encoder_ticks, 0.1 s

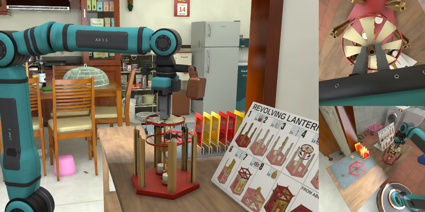R joints 33 -8 100 0 88 12, 492 -281 237, -1 1 -100, 71 71 0, 17. Camera 124 -1265 491, 33 92 -21, 94 -33 1
2425,1960,3182,2050,3054,2183,17

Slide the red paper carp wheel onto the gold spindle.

2424,1958,3187,2050,3050,2184,0
